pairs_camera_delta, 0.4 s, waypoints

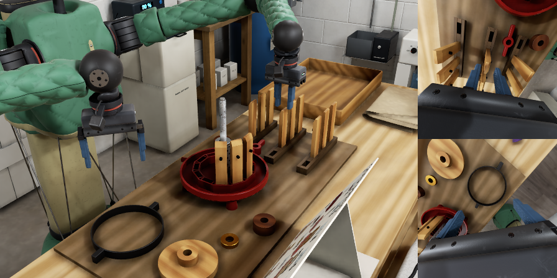R -210 43 1027, 4 87 49, -98 13 -15, 110. L 227 -108 1377, 4 87 49, -81 -26 52, 30. Camera 1629, -3 -87 -49

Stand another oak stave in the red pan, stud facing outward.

R: position x=+0 y=+0 z=+0 | L: position x=+2 y=+33 z=+17 rotation rx=+0.1 ry=-0.1 rz=+0.0
